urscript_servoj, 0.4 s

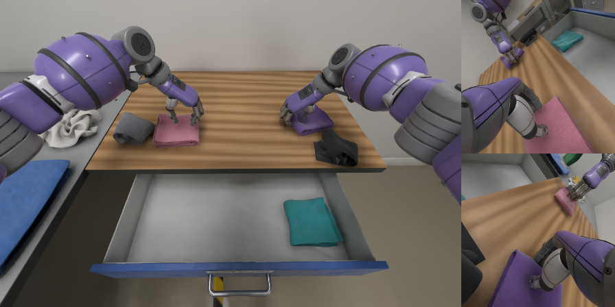R joints 111 25 -85 31 113 -72 -102, 681 -226 821, 26 -15 -96, -9 98 -18, 26, tips 15 26 124, 21 67 125, 4 67 125, -12 66 122. L joints 106 32 -70 65 93 -76 -58, 623 141 870, 8 18 -98, -9 98 18, 35, tips 14 -22 125, 21 -72 126, 4 -72 125, -12 -72 122. Torso joints 360. Base. Head 0 50. Camera 183 0 1235, 64 0 -77, 0 -100 0
servoj([1.9344, 0.4356, -1.4859, 0.5399, 1.9758, -1.2489, -1.7744]) # right
rq_move(186) # right
set_thumb([0.015, 0.026, 0.124]) # right
set_index([0.021, 0.067, 0.125]) # right
set_middle([0.004, 0.067, 0.125]) # right
set_ring([-0.012, 0.066, 0.122]) # right
servoj([1.8582, 0.5499, -1.2171, 1.1417, 1.6146, -1.3274, -1.0090]) # left
rq_move(161) # left
set_thumb([0.014, -0.022, 0.125]) # left
set_index([0.021, -0.072, 0.126]) # left
set_middle([0.004, -0.072, 0.125]) # left
set_ring([-0.012, -0.072, 0.122]) # left
set_torso([0.360])
set_base([0.000, 0.000, 0.0000])
set_head([-0.0010, 0.8714])

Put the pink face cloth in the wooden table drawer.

servoj([1.9323, 0.4227, -1.4772, 0.4919, 1.9793, -1.2660, -1.8081]) # right
rq_move(218) # right
set_thumb([0.015, 0.031, 0.124]) # right
set_index([0.021, 0.060, 0.125]) # right
set_middle([0.004, 0.060, 0.125]) # right
set_ring([-0.012, 0.058, 0.122]) # right
servoj([1.8584, 0.5485, -1.2173, 1.1390, 1.6147, -1.3277, -1.0099]) # left
set_thumb([0.015, -0.021, 0.125]) # left
set_head([-0.0020, 0.8685])
